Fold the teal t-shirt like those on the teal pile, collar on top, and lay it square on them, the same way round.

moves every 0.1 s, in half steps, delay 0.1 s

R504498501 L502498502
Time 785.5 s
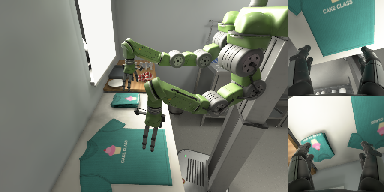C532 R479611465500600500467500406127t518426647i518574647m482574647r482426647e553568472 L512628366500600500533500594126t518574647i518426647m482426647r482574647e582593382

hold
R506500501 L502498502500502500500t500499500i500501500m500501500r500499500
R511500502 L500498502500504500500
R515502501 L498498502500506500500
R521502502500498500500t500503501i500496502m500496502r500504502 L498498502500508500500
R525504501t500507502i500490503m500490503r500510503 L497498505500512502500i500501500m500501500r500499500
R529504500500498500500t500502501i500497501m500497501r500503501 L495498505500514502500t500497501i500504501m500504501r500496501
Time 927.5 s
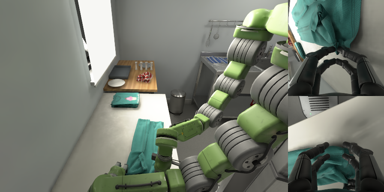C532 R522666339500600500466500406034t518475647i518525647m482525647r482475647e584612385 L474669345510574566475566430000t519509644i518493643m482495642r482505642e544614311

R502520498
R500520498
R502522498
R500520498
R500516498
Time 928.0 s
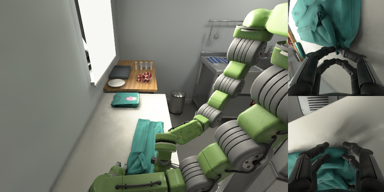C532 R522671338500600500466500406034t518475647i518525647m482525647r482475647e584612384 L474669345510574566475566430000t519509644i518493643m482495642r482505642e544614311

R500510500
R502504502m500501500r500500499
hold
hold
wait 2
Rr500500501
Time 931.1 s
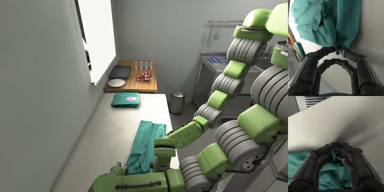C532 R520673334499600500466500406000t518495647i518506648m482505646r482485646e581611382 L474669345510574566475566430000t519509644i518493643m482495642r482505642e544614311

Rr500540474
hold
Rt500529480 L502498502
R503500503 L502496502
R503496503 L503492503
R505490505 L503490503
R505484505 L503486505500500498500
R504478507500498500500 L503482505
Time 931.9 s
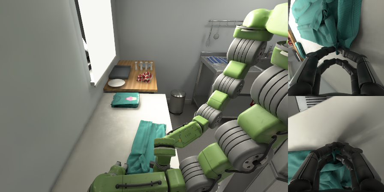C532 R520672335500600500466500406000t518497646i518506647m482504645r482487646e582611382 L475668345511574566475566430000t519509644i518493643m482495642r482505642e545614311

R504472507 L502478508
R505470511500498500500 L504478509
R505468513500498500500 L505476513500498498500
R505466515500496500500 L503472516
R508464519 L504470520
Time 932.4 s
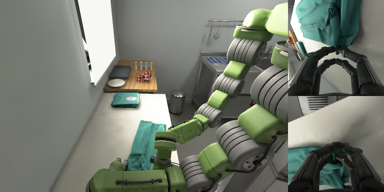C532 R521666337500600500467499406000t518497646i518506647m482504645r482487646e583611383 L475664347511574566476566429000t519509644i518493643m482495642r482505642e545614312

R509462523500496500500 L505470521500500498500
R510464527 L506470525499498496500
R508466529502496500500 L506470529
R510470535502496498500 L510472535498500498500
R510472539502496498500 L510474539496500499500
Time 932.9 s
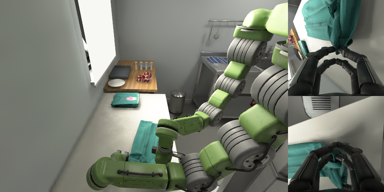C532 R522656343499600500471499404000t518497646i518506647m482504645r482487646e585612387 L476655353511575565478566428000t519509644i518493643m482495642r482505642e546614314

R512474546502496500500 L510474545496500499500
R513474550 L511474549496498499500
R514476554500496500500 L513474552494498499500
R514478556 L514476556
R515480558502496500500e522482528 L515480558496500499500e499500513
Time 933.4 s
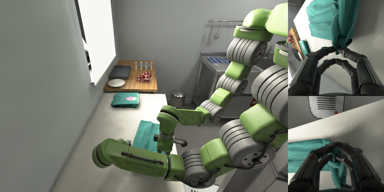C532 R525649356499600499474499403000t518497646i518506647m482504645r482487646e590612393 L478649365512578561480562425000t519509644i518493643m482495642r482505642e547614319

R515484558502496500500e526474527 L515484558496498499500e497502513
R515488558e528476527 L515486558494498499500e499504513
R515494558500496500500e526484525 L515490558e497498523
R515498558e525488523 L513494559494500501500e497496525
R515500558502498500500 L515500558492498502500e498494527
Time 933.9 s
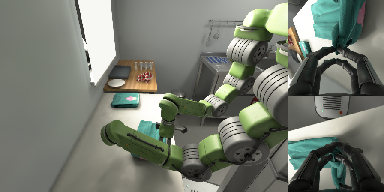C532 R528646371499600499477499403000t518497646i518506647m482504645r482487646e597607400 L481646380512580558481559422000t518509644i518493643m482495642r482505642e547614325

R515506558502498500500 L515504558490498500500e498496527
R513508559 L515506560490498500500e496494529
R513512561500498500500 L513508561490498502500e494494530
R513512559 L515510558492498502500e496492529
R511510541502498500500 L511508541494498501500e498494521
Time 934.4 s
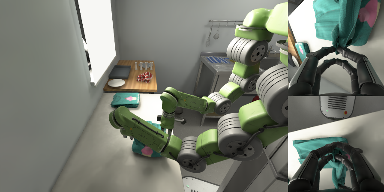C532 R532648386500600499479499402000t518497646i518506647m482504645r482487646e604608405 L484648395510586551482552417000t518509644i518493643m482495642r482505642e546612332

Le498496511
hold
R502498498
hold
hold
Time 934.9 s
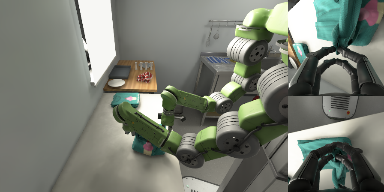C532 R532649390500600500479500402000t518497646i518506647m482504645r482487646e605608406 L485649399510587549482550415000t518509644i518493643m482495642r482505642e546612333

hold
hold
hold
R507506521 L507506523496500501500
R511514543500498500500 L512514546492498502500
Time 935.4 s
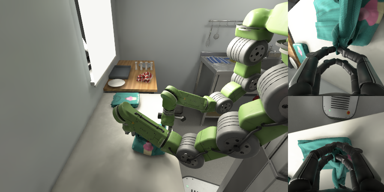C532 R532649390500600500479500402000t518497646i518506647m482504645r482487646e605608406 L485649399510586549482550415000t518509644i518493643m482495642r482505642e546612333

R514518554 L514518556490498502500
R514520554500498500500 L514516554490498502500
R511520551 L513518550490498502500
R510522545 L510520547490500502500
R511526541 L511524541490500502500
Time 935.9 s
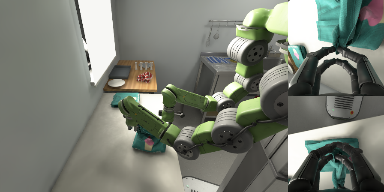C532 R535654403500600500481500402000t518497646i518506647m482504645r482487646e610610408 L488655412508591541482542411000t518509644i518493643m482495642r482505642e545609343

R508526537 L508524537492500502500
R509528533 L509526533492500502500
R506526529 L508524529494500501500
R507524525 L507522525495498503500
R507522521 L505520521495500503500
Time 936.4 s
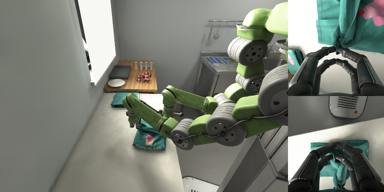C532 R537661412500600500481500402000t518497646i518506647m482504645r482487646e613612408 L490661421507593535482535408000t518509644i518493643m482495642r482505642e543605349

R505520515 L506520517494500501500
R505518513 L505514513496500501500
R502512510 L504514509
R502510508 L502510508498500502500
R503506505 L503506503
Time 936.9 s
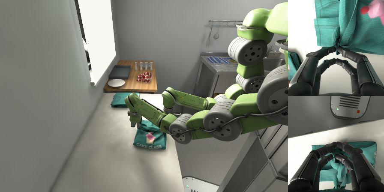C532 R538666416500600500481500402000t518497646i518506647m482504645r482487646e614613408 L491666425507595531482532407000t518509644i518493643m482495642r482505642e543603352

R503504503 L503502503
hold
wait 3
R502500498
R501500496 L499498496
hold
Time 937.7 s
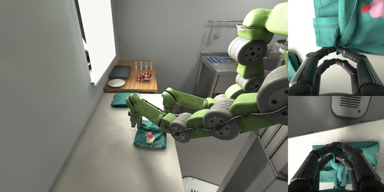C532 R538667417500600500481500402000t518497646i518506647m482504645r482487646e614613408 L491667426506595531481531407000t518509644i518493643m482495642r482505642e543602353

hold
hold
R502496500 L502496500
R504492499 L502492500498500500500
R504488501 L502486502
R505486503 L501482504
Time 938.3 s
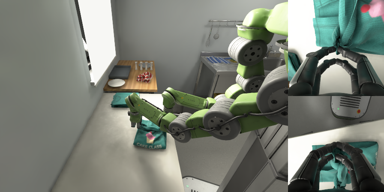C532 R538666417500600500481500402000t518497646i518506647m482504645r482487646e614613408 L491666426506595530481530407000t518509644i518493643m482495642r482505642e542602353

R507486505 L501484506498500500500
R507488505 L504488507
R507494505 L504494507498500500500
R508500507 L504500507496500501500
R508506508 L502504508494500501500
